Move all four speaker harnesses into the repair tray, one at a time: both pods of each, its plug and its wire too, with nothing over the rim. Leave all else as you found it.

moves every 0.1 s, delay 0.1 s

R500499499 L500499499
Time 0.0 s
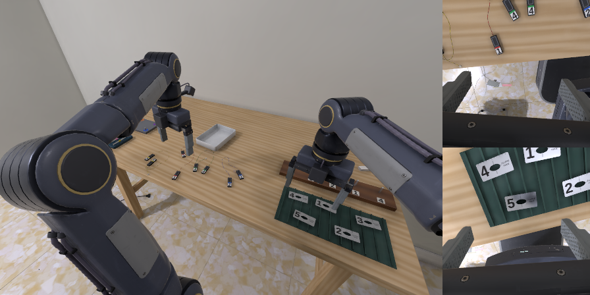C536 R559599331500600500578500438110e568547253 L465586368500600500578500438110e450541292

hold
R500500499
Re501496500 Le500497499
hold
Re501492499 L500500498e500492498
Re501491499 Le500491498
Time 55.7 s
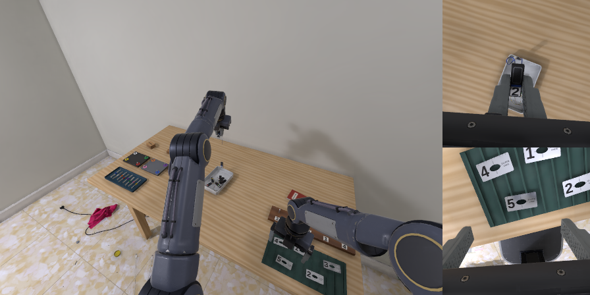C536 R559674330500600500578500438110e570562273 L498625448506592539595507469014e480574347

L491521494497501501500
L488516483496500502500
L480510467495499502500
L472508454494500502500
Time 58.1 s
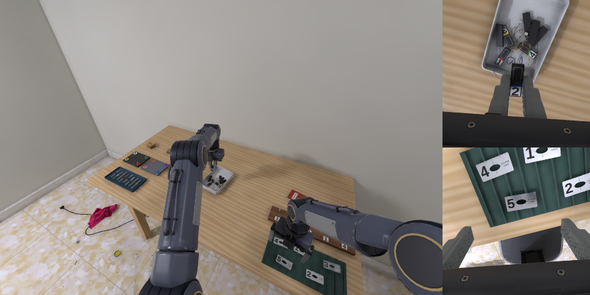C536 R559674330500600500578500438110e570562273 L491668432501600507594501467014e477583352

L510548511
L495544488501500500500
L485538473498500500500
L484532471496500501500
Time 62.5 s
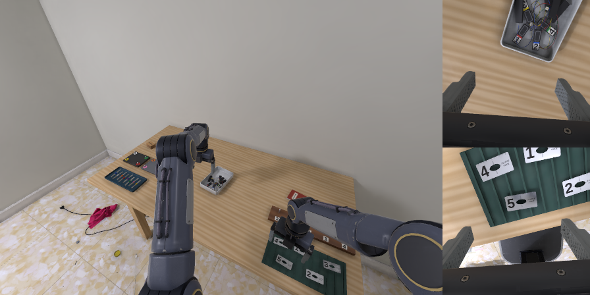C536 R559674330500600500578500438110e570562273 L475661422500600501594500467100e470576348

L486491495
hold
hold
hold
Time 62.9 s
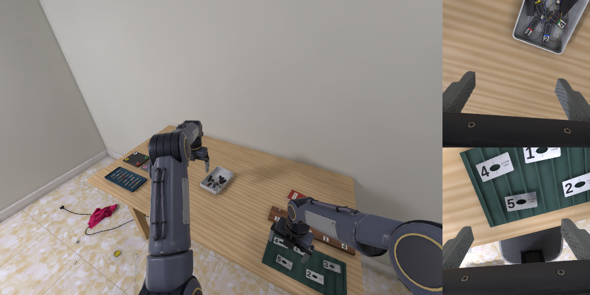C536 R559674330500600500578500438110e570562273 L470658421501600501594500467100e466573346

hold
hold
hold
L500499498
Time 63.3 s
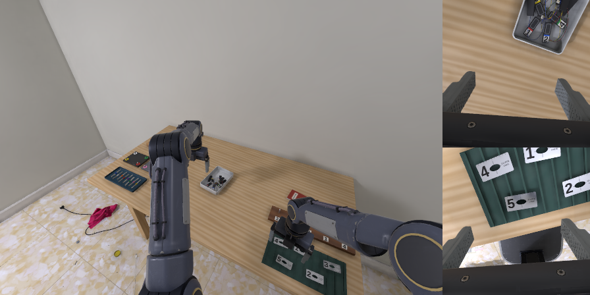C536 R559674330500600500578500438110e570562273 L470658421500600501594500467100e466573346

hold
hold
hold
hold
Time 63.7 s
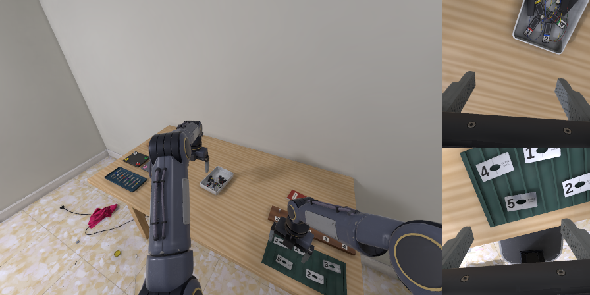C536 R559674330500600500578500438110e570562273 L470658421500600501594500467100e466573346

done
